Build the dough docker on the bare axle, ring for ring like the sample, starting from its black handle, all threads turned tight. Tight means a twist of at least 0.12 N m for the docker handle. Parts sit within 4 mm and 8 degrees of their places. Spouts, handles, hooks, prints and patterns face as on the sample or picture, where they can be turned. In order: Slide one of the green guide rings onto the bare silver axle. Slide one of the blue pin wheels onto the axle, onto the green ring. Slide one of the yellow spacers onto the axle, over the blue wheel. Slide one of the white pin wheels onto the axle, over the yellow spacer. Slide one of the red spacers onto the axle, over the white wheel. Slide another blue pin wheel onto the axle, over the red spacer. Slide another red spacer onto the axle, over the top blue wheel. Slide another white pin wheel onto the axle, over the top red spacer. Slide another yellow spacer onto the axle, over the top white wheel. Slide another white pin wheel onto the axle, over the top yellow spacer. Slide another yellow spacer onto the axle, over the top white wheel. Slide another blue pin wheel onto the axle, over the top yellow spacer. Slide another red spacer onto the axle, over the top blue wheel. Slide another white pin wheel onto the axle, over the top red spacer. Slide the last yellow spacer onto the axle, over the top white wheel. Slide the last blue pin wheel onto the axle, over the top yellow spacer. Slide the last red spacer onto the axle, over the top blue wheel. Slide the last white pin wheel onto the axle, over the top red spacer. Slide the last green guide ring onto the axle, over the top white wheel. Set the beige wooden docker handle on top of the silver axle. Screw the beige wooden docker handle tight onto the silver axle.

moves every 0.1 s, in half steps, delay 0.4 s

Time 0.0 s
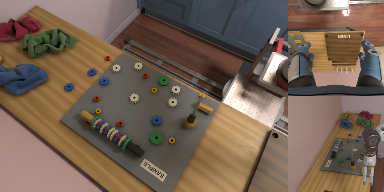C561 R660619307500600500583500444126t518426647i518574647m482574647r482426647e673546400

hold
B500496500
B500485500
B500471500
B500458499
B500448499
B500442499
B500440500
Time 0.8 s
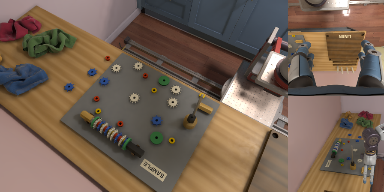C561 R657619309500600500583500444126t518426647i518574647m482574647r482426647e671546401

B500442500
B500449499
B500459499
B500471500
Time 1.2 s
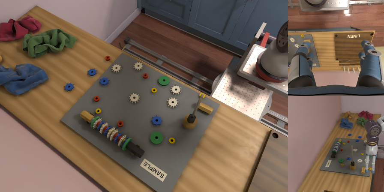C561 R638619322500600500583500444126t518426647i518574647m482574647r482426647e654546414

B500486500
hold
hold
hold
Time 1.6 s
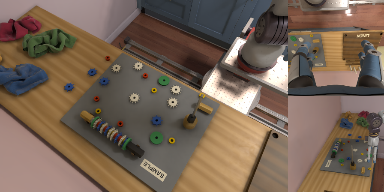C561 R620619334500600500583500444126t518426647i518574647m482574647r482426647e635546427

hold
hold
R493508504498506500500t500502500i500498500m500498500r500502500
R481518510494514499500t500505500i500495500m500495500r500505500
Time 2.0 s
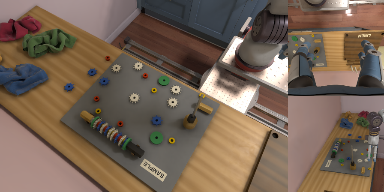C561 R619619335500600500583500444126t518426647i518574647m482574647r482426647e632546428

R464534520487524495500t500509500i500492500m500492500r500508500
R450548527481536491500t500510500i500490500m500490500r500510500
R438558534480544487500t500510500i500489500m500489500r500511500
R429564536479548485500t500507500i500489500m500489500r500511500
R428564536479548485500t500506500i500489500m500489500r500511500
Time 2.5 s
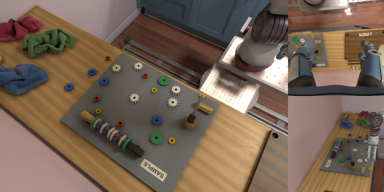C561 R617621336501600498580498440126t518428647i518571647m482571647r482429647e633547430

R430564535481548483500t500505500i500489500m500489500r500511500
R432562535482546481500t500506500i500489500m500489500r500511500
R432558533484542480500t500507500i500489500m500489500r500511500
R453538524489528485500t500508500i500491500m500491500r500509500
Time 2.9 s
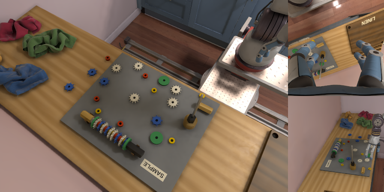C561 R604633342508598482557481420102t518441647i518559647m482559647r482441647e646549433

R481516510497512495500t500508500i500496500m500496500r500504500
Rt500509500i500497500m500497500r500503500
Rt500498500i500498500m500498500r500502500
R500500500t500501500i500490499m500490499r500510499
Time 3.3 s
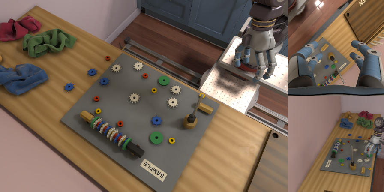C561 R589646350513593466522463410082t518448647i518546647m482546647r482454647e652547420

Rt500501500i500499500m500499500r500501500
hold
Rt500504500i500504500m500504500r500496500
R496504499502502500500t500504500
